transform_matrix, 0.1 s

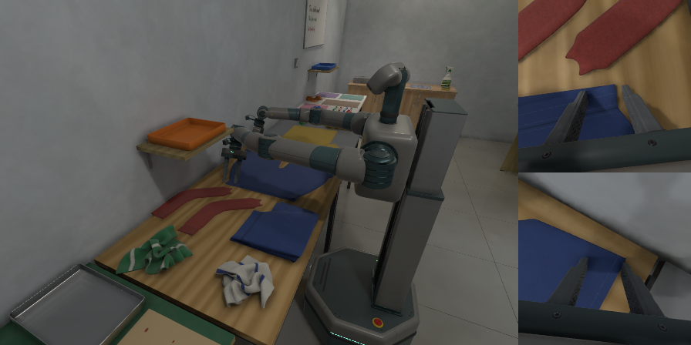R 824 -410 770, 32 10 -94, 29 -96 0, 57. L 749 30 768, 0 45 -89, 100 -6 -3, 58. Base. Camera 143 1107 1479, 33 -81 -48, -93 -37 -1
right matrix: 0.901 0.292 0.320 0.824 0.274 -0.957 0.100 -0.410 0.335 -0.003 -0.942 0.770; gripper: 0.057
left matrix: 0.064 0.998 -0.001 0.749 0.892 -0.056 0.448 0.030 0.447 -0.029 -0.894 0.768; gripper: 0.058
base: 0.000 0.000 0.000

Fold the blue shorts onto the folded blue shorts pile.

right matrix: 0.901 0.292 0.320 0.824 0.274 -0.957 0.100 -0.410 0.336 -0.003 -0.942 0.766
left matrix: 0.064 0.998 -0.001 0.749 0.892 -0.057 0.448 0.029 0.447 -0.029 -0.894 0.765
